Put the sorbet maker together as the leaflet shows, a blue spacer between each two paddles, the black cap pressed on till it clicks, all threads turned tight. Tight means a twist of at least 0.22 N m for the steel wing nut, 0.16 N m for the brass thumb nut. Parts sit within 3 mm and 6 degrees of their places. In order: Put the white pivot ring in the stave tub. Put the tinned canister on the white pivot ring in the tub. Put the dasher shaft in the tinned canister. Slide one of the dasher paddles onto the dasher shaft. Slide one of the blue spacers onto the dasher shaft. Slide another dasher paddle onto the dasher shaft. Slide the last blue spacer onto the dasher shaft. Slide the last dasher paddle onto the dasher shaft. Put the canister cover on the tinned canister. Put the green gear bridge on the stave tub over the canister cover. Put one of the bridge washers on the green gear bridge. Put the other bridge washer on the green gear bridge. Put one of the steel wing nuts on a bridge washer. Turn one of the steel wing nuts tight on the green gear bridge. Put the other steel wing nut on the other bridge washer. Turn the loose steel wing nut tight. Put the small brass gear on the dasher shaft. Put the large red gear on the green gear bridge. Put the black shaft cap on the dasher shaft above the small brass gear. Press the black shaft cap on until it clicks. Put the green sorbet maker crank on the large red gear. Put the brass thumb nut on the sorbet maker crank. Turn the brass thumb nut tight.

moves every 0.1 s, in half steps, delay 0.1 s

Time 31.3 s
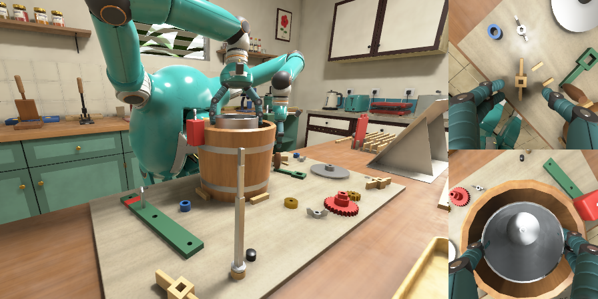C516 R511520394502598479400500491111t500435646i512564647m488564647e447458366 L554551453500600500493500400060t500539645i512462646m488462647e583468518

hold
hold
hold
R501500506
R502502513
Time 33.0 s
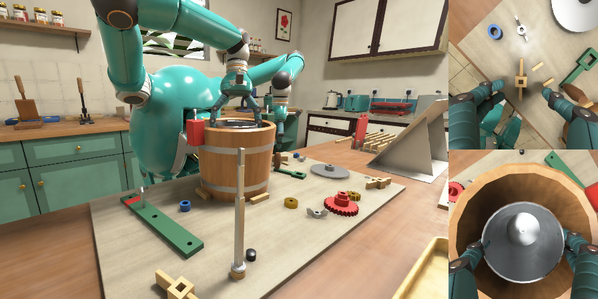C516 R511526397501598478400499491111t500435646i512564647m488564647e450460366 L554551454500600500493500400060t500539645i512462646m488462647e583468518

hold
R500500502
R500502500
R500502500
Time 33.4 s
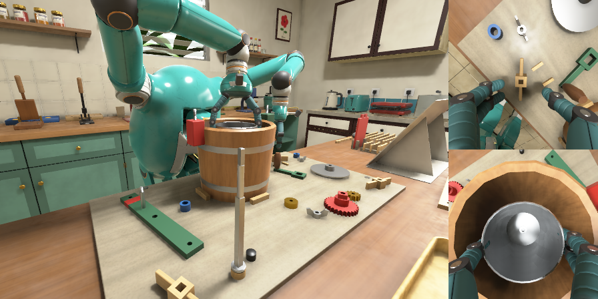C516 R511526397501598478400499491111t500435646i512564647m488564647e450460366 L554551454500600500493500400060t500539645i512462646m488462647e583468518

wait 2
R500500500t500510502i500491502m500491502
R500498500t500501500i500500501m500500501
Rt500499500i500502500m500502500
R500496502t500497500i500502500m500502500
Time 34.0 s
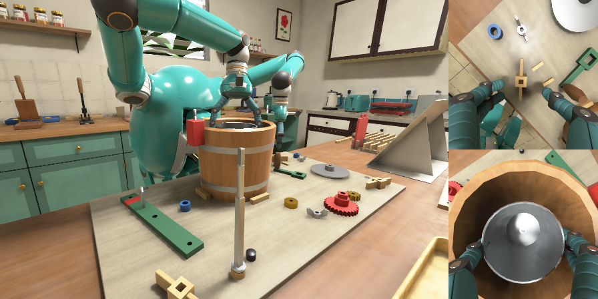C516 R511527397501598478400499491113t500435646i512565647m488566647e450460366 L554551454500600500493500400060t500539645i512462646m488462647e583468518

Rt500496500i500503500m500503500
R500494500t500492500i500507500m500506500
R500478500t500494500i500507500m500506500e496486507
R500462500t500496500e492480509
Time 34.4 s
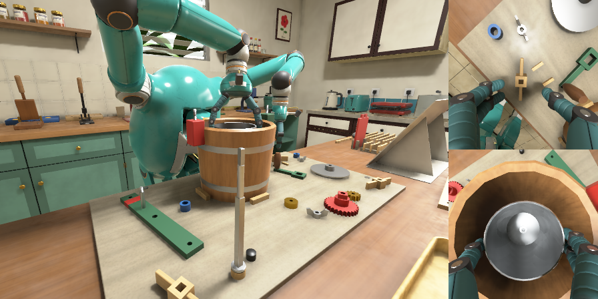C516 R511526397501598478400499491123t500429646i512570647m488570647e450460366 L554551454500600500493500400060t500539645i512462646m488462647e583468518

R500454500i500501500e492480509
R500454500t500499500e492482509
R500472500e494486507
R500490500e500496502
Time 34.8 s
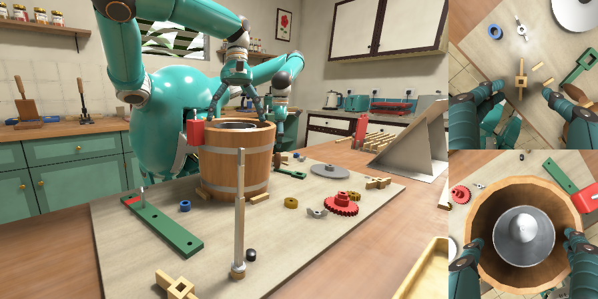C516 R511517397501598478400499491126t500425646i512574647m488574647e448456368 L554551454500600500493500400060t500539645i512462646m488462647e583468517

Re502500500
hold
R501498496500502500500t500504500i500496500m500496500
R500484478502508498500t500512500i500488500m500488500
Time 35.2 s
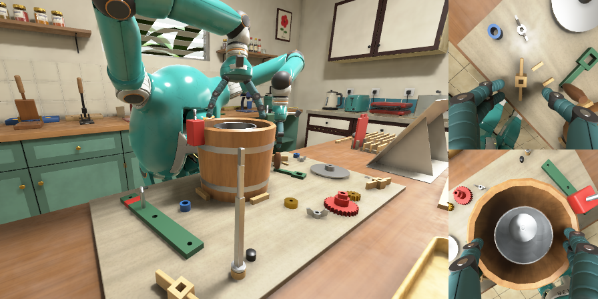C516 R511515397501598478400499491126t500425646i512574647m488574647e448455368 L554551454500600500493500400060t500539645i512462646m488462647e583468517

R500472451505518497500m500488500
R500476418507530495500t500510499i500490499m500489499
R501486394507540493500t500507499i500490499m500489499
R499494382510544492500t500506500i500489500m500489500
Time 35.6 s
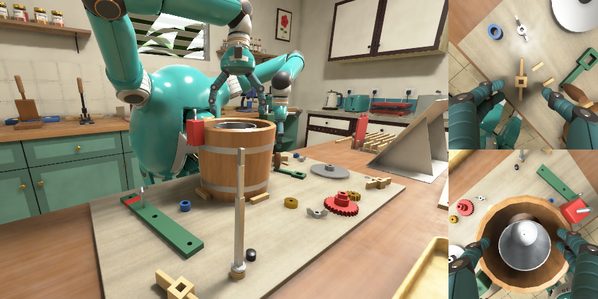C516 R511511387501598481400501504106t500437646i512561647m488561647e443456366 L554551454500600500493500400060t500539645i512462646m488462647e583468518

R500496378510546492500t500506500i500488500m500487500
R500500378507546493500t500507500i500487500m500487500e480516488
R500500380507546495500t500508500i500488500m500488500e493512493
R500498380507546495500t500508500i500488500m500488500
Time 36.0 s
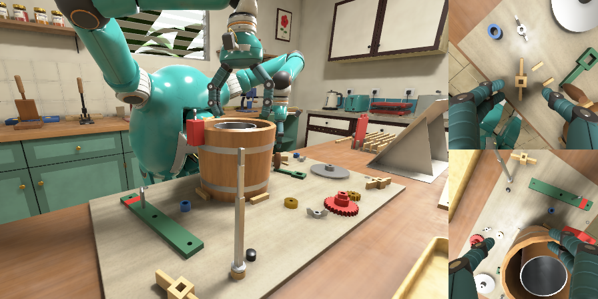C516 R510510361500599489407505537084t500445646i512547647m488546646e436461362 L554551454500600500493500400060t500539645i512462646m488462647e583468517

R502498380507546497500t500509500i500488500m500488500
R503498382507544497500t500509500i500488500m500488500
R503498386507542497500t500509500i500488500m500488500
R502498400506538499500t500510500i500488500m500489500
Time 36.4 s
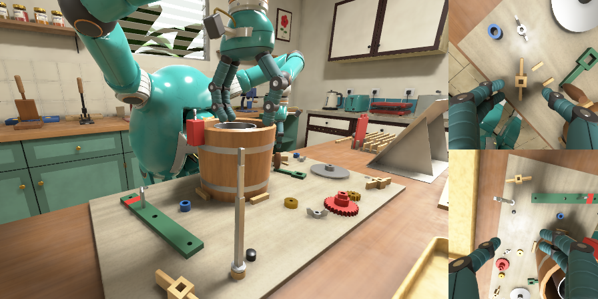C516 R510510334500600496426503567060t500455646i512533647m488532646e440465361 L554551454500600500493500400060t500539645i512462646m488462647e583468518

R502498421504530501500t500512500i500495500m500495500
R503498456500518500500t500512500i500495500m500496500
R503498486t500512500
Rt500502500m500497500
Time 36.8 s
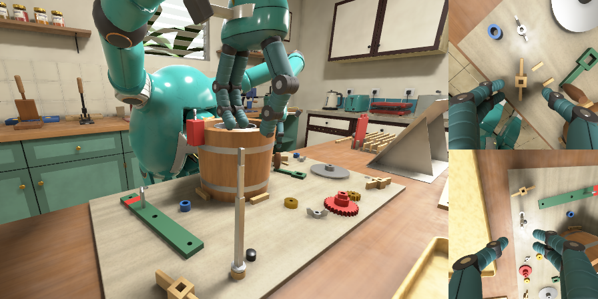C516 R509510318500600500443499582037t500468646i512523647m488523646e452469363 L554551454500600500493500400060t500539645i512462646m488462647e583468517

Rt500507498i500493498m500493498
Rt500502500i500499500m500499500
Rt500508498i500496499m500496499
Rt500501501i500503501m500503501
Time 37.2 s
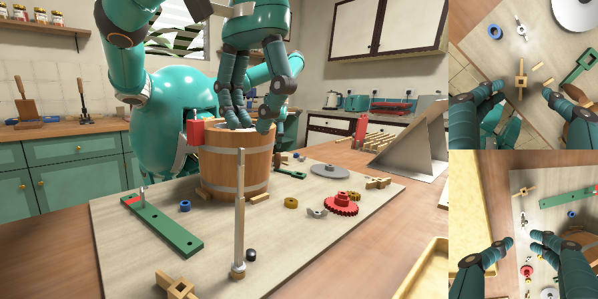C516 R510510318500600500443500582024t500476645i512518646m488518646e452469363 L554551454500600500493500400060t500539645i512462646m488462647e583468517

Rt500501501
R500504500t500499501
R499528496
R497558493
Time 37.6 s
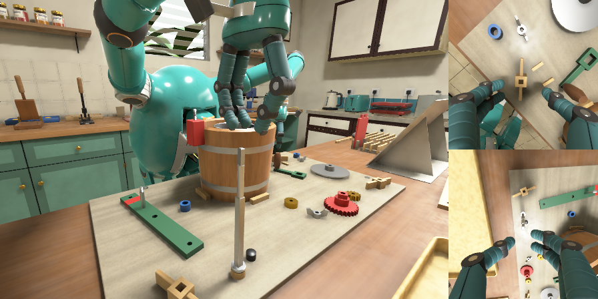C516 R510510318500600499443500582025t500478646i512520647m488520646e452469363 L554551454500600500493500400060t500539645i512462646m488462647e583468517

R496578491
R494582491
R496578491
R497570493
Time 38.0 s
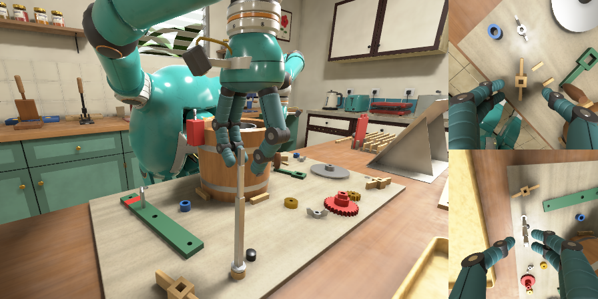C516 R509525316499600499443500582025t500478646i512521647m488521646e448475359 L554551454500600500493500400060t500539645i512462646m488462647e583468518

R499556496
R498542498
R500522500
R500508502
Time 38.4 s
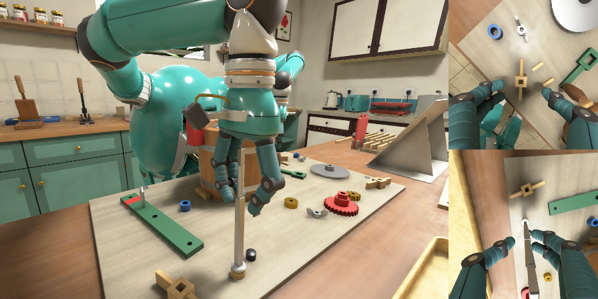C516 R508537315500600499443500582025t500478646i512521647m488521646e446480357 L554551454500600500493500400060t500539645i512462646m488462647e583468518

hold
hold
hold
Rt500505500i500495500m500495500
R498500502
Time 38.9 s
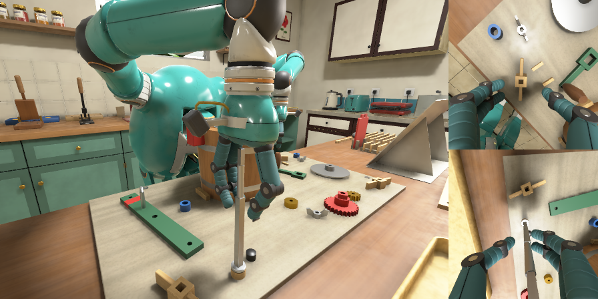C516 R508538315500600499443500582025t500478646i512521647m488520647e446481357 L554551454500600500493500400060t500539645i512462646m488462647e583468518

R497500504t500505500i500495500m500495500
Rt500505500i500495500m500495500
Rt500505500i500495500m500495500
Rt500505500i500495500m500495500
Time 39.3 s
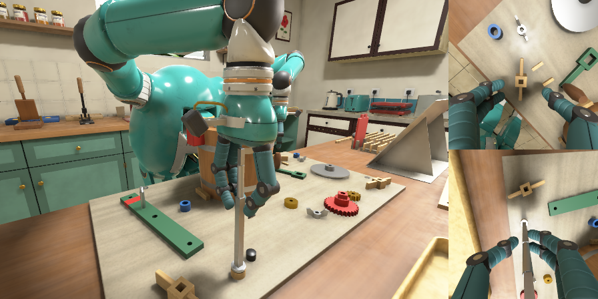C516 R508538315500600499443501582012t500485646i512515647m488514647e445480356 L554551454500600500493500400060t500539645i512462646m488462647e583468517

Rt500505500i500495500m500495500
Rt500505500i500495500m500495500
Rt500505500i500495500m500495500
Rt500500499i500499500m500494500
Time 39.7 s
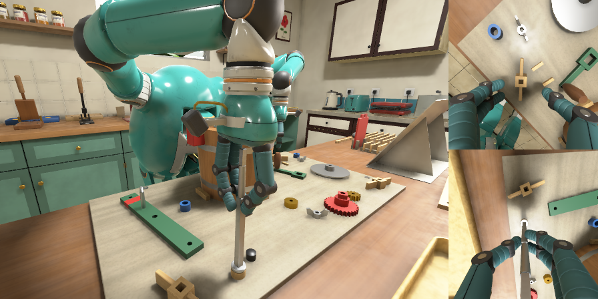C516 R508538315500600499443501582003t500490646i512510647m488509647e445480356 L554551454500600500493500400060t500539645i512462646m488462647e583468517

Rt500503498i500497498m500498498
Rt500506497i500495497m500496497
Rt500510496i500493497m500495497
hold
